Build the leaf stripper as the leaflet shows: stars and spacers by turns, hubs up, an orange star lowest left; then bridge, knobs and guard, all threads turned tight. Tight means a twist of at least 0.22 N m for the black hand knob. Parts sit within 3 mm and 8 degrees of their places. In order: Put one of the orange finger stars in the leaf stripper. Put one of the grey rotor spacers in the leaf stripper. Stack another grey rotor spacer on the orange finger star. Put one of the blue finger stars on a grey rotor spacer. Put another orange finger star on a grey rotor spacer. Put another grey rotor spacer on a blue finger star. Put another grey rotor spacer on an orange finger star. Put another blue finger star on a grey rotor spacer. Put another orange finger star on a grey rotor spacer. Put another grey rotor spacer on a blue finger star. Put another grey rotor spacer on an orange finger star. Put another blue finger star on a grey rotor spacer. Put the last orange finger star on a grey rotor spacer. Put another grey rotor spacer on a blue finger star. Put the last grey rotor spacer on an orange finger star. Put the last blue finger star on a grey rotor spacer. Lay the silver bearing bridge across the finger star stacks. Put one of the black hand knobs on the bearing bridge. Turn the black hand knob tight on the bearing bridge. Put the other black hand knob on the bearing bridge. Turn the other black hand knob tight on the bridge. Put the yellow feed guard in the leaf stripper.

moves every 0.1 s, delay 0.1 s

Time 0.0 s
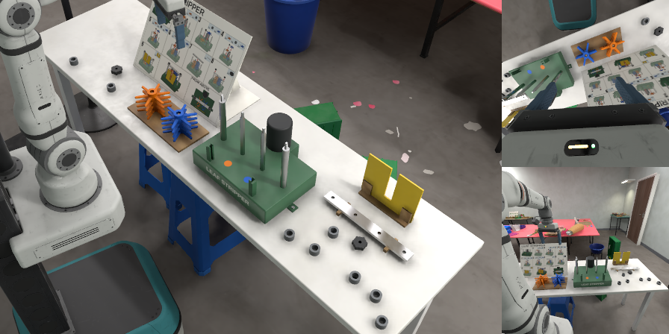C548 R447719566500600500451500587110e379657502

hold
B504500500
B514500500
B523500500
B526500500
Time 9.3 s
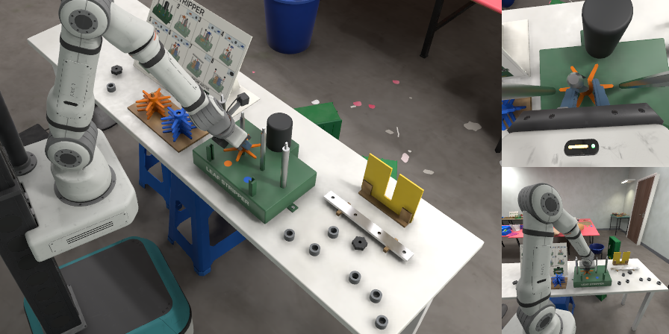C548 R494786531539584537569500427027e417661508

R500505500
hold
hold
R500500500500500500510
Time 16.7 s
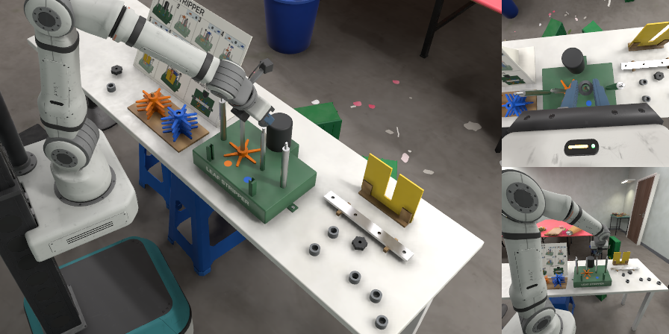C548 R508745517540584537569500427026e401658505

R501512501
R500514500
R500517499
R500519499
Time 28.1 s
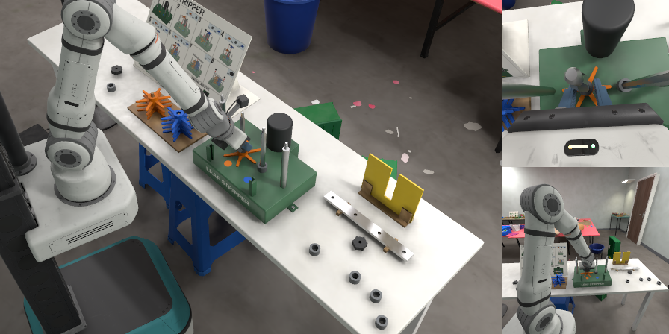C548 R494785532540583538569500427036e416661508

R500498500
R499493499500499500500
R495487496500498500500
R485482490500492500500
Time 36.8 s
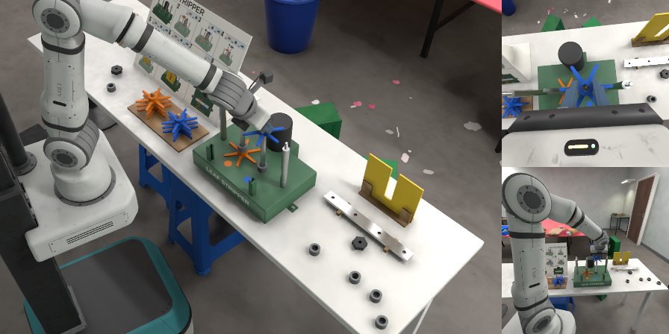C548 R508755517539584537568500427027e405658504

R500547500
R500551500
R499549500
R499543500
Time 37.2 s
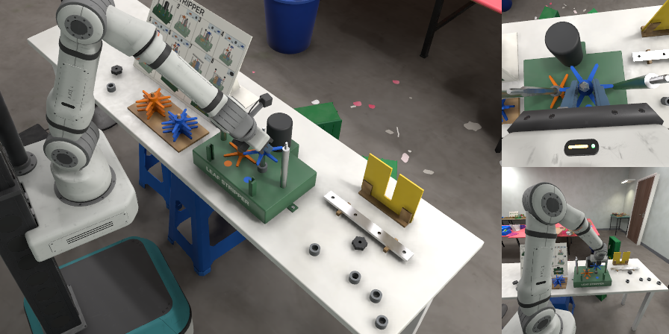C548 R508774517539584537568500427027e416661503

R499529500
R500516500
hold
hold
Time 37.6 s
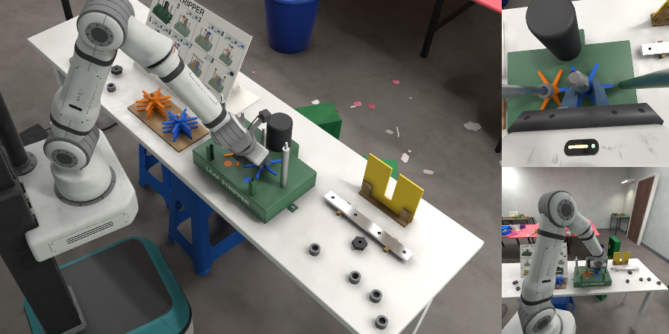C548 R508785517539584537568500427027e425664502

hold
R500500500500500500510
hold
hold
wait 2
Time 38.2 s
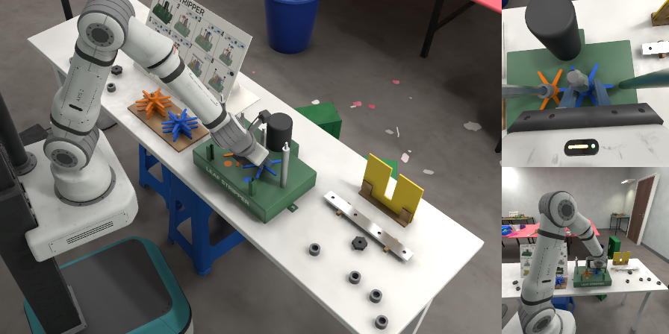C548 R508785517539584537568500427031e426665502

hold
R499496499
R497489498
R489483494500499500500
R476481487
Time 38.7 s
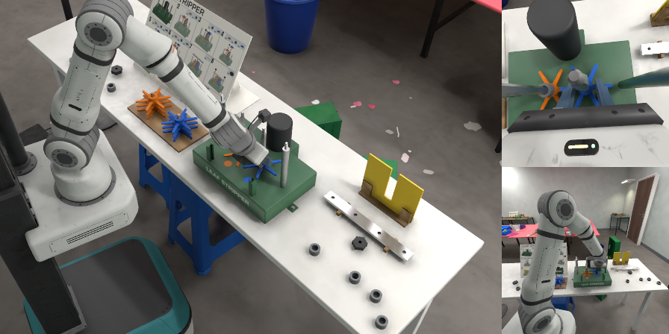C548 R508783517539584537568500427037e424664502

R461481488500496500500
R447481496500491500500
R439484511500483500500
R435489526500475500500
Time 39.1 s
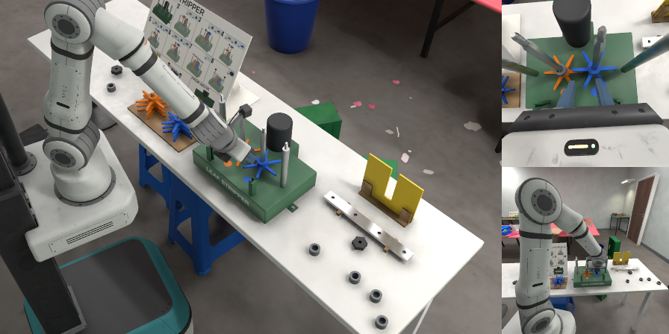C548 R493776513537584539573500431037e408659502

R437494537500468501500
R440498545500463501500
R444501549500460501500
R448504551501458501500
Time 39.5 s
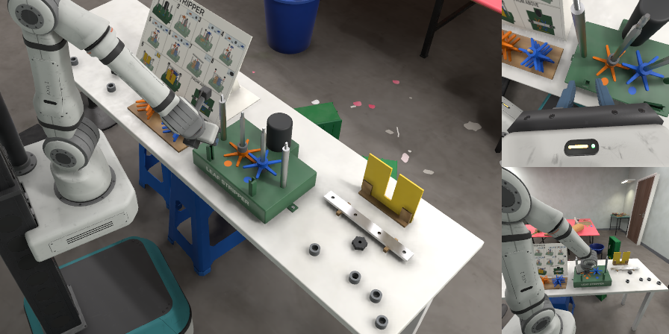C548 R467772526518584550594499467037e392657505

R453505550501457501511
R457506549501456501500
R460507550501456500500
R461508551501457501500
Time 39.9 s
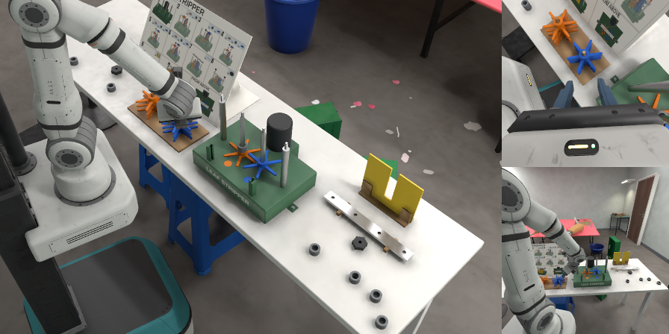C548 R447774546486584552597500525048e393657507

R463510553501457501500
R464511556501458501500
R467512558501461500500
R471512558501466500500
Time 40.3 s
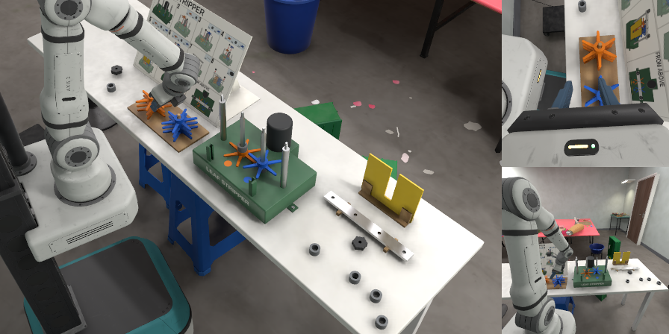C548 R434778564462584538571500571048e404659516

R477512552501474501500
R484510540501483501500
R491506525501491500500
R496502511501496500500
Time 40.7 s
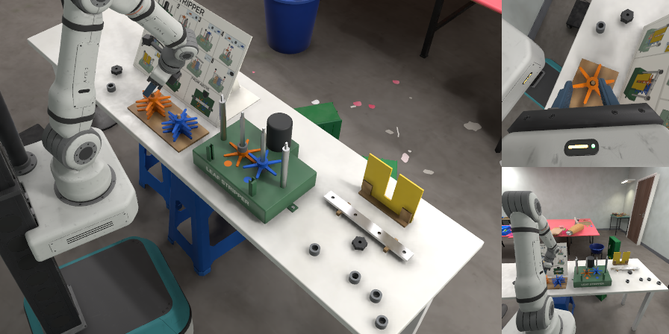C548 R422783587448584517532501595048e411663533

hold
R500500501
hold
hold
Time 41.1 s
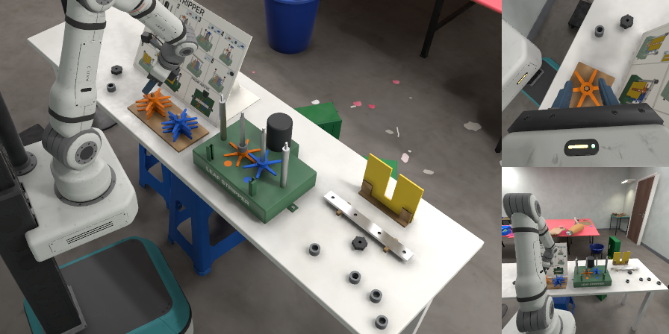C548 R421783590448584516529500596048e412664535

R500508500
R501517500
R501521501
R500520501
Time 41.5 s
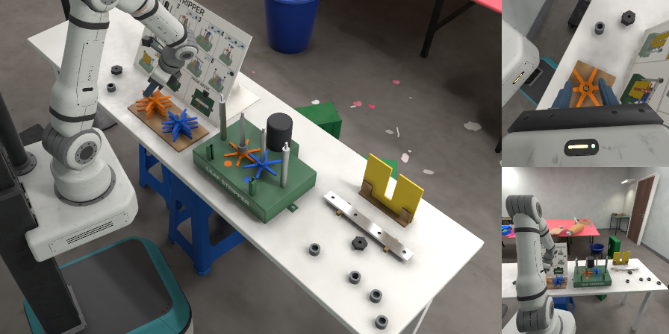C548 R422788590448584516529500596048e413665537

R499515500
R500510499
hold
R500501500
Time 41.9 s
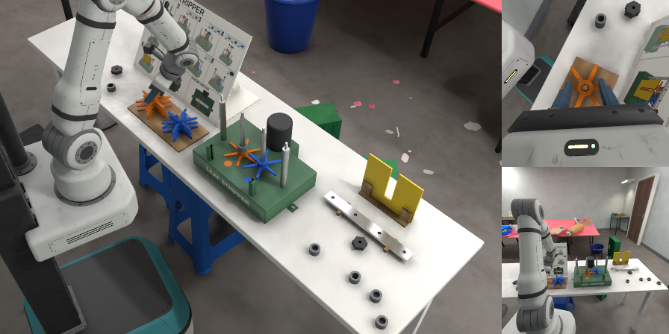C548 R422793590448584516529500596048e417668541

hold
R500500500500500500471
hold
hold
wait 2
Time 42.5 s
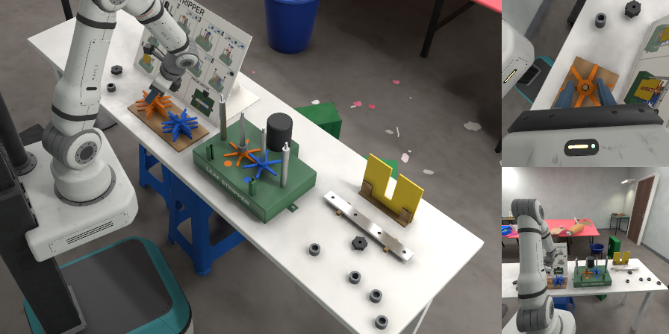C548 R422794590448584516529500596037e417668541

hold
hold
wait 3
R500488500500500500490
R500475500
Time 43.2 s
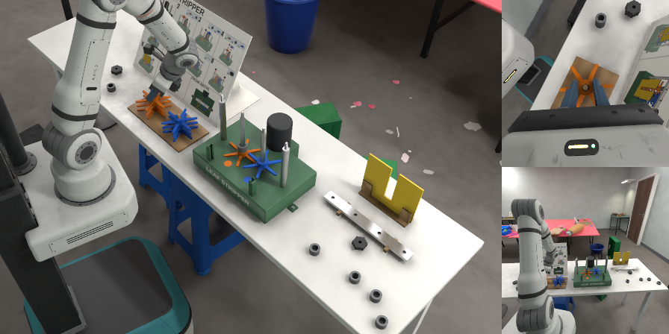C548 R422794590448584516529500596027e417668541

R502461498500503500500
R506454495500507500500
R517449487500517500500
R529448478500526500500
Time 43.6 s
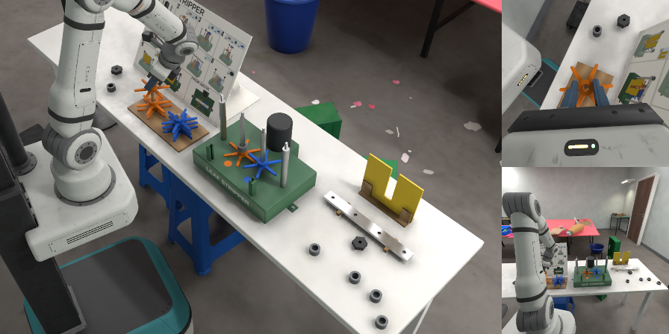C548 R423780590449584518533500594027e410663532

R538453471500535500500
R542460468499539500500
R544467467499541500500
R545471467500542500500
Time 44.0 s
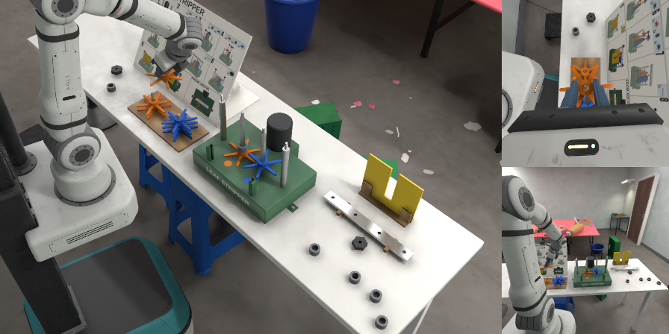C548 R437760579462584539571500570027e397657513

R545476466500543500500
R546479464499543500500
R548482463499542500500
R550484461499542500500
